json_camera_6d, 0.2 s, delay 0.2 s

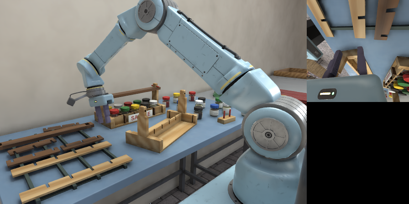R -191 66 811, 18 98 5, -69 9 72, 40. Base. Camera 383, 0 -97 -26
{"arm": {"position": [-0.191, 0.066, 0.811], "rotation": [-0.706, 0.164, -0.689, -0.686, 0.087, 0.723], "gripper": 0.040}, "base": [0.000, 0.000, 0.000]}

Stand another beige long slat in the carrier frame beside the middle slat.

{"arm": {"position": [-0.286, 0.106, 0.765], "rotation": [-0.764, 0.159, -0.625, -0.601, 0.178, 0.779], "gripper": 0.040}, "base": [0.000, 0.000, 0.000]}
